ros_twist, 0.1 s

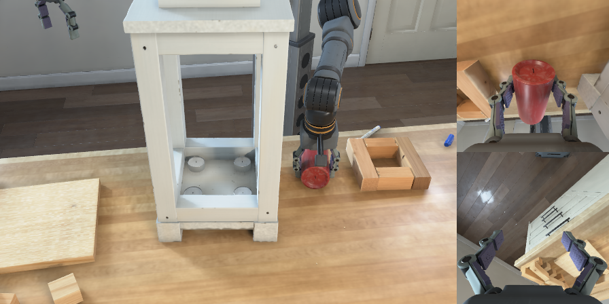R 642 -215 240, 0 0 -100, 0 100 0, 106. L 497 487 29, -16 -6 -98, 56 -83 -4, 64. Camera 1286 870 736, -62 -50 -60, -62 78 -2

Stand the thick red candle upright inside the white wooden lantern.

right_twist: {linear: {x: 0.000, y: 0.000, z: 0.000}, angular: {x: 0.00, y: 0.00, z: 0.00}}
right_gripper: {position: 0.106}
left_twist: {linear: {x: 0.001, y: 0.006, z: 0.076}, angular: {x: 0.07, y: -0.19, z: -0.05}}
left_gripper: {position: 0.054}
